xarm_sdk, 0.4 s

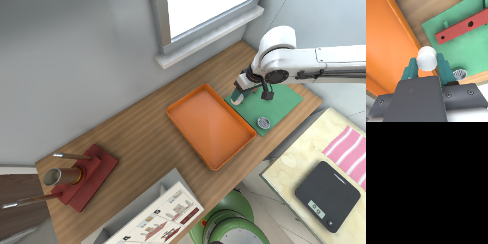R 707 -142 118, 0 0 -100, 7 -100 0, 42. Base. Head -17 69. Camera 496 178 570, 35 -11 -93, -30 -96 0
arm.set_servo_cartesian([706.6, -142.1, 118.0, -179.9, -0.1, 4.2])
arm.set_gripper_position(376)
base.move(0.0, 0.0, 0.0)
head.move(-17.2, 68.8)

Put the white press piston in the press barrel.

arm.set_servo_cartesian([714.5, -40.3, 121.4, -180.0, -0.1, 4.7])
arm.set_gripper_position(293)
base.move(0.2, -0.1, 0.0)
head.move(-17.2, 68.7)
